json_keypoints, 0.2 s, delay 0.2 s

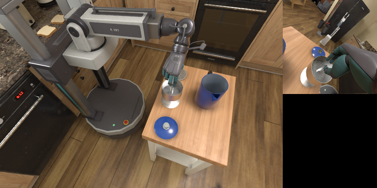R 551 -164 971, -2 -12 -99, -15 -98 12, 20, tips 15 30 122, 24 65 123, 6 65 123, -8 31 78, -18 33 71. Camera 571 -605 1550, -22 50 -84, 96 29 -8
{"arm": {"points": [553.6, -149.8, 1090.4, 554.2, -144.5, 968.9, 548.5, -183.4, 973.6], "thumb": [15.3, 30.2, 122.3], "index": [23.6, 64.9, 122.7], "middle": [5.9, 64.8, 123.3], "ring": [-8.3, 31.4, 78.1], "little": [-18.4, 32.7, 70.6]}}

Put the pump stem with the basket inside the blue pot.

{"arm": {"points": [552.9, -150.6, 1069.3, 554.5, -145.5, 947.8, 548.7, -184.2, 952.5], "thumb": [15.1, 29.5, 121.8], "index": [24.4, 65.0, 123.2], "middle": [5.9, 64.8, 122.8], "ring": [-8.3, 31.3, 77.5], "little": [-18.1, 33.0, 70.9]}}
